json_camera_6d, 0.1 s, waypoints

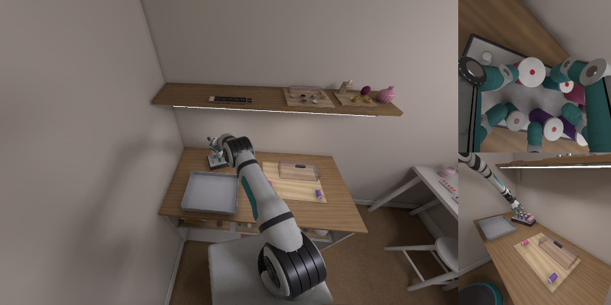R -76 -7 1221, 1 16 99, 98 21 -5, 64, tips 0 -40 147, 38 -13 147, 23 32 147, -24 33 146, -39 -12 146. Base. Camera 1822, 0 -68 -73
{"arm": {"position": [-0.076, -0.007, 1.221], "rotation": [0.220, -0.963, 0.154, 0.976, 0.215, -0.046], "gripper": 0.064, "thumb": [0.000, -0.040, 0.147], "index": [0.038, -0.013, 0.147], "middle": [0.023, 0.032, 0.147], "ring": [-0.024, 0.033, 0.146], "little": [-0.039, -0.012, 0.146]}, "base": [0.000, 0.000, 0.000]}

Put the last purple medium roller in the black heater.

{"arm": {"position": [-0.075, -0.013, 1.214], "rotation": [0.222, -0.963, 0.152, 0.975, 0.218, -0.043], "gripper": 0.065, "thumb": [0.000, -0.041, 0.147], "index": [0.039, -0.013, 0.147], "middle": [0.024, 0.033, 0.147], "ring": [-0.024, 0.033, 0.146], "little": [-0.039, -0.012, 0.146]}, "base": [0.000, 0.001, 0.000]}
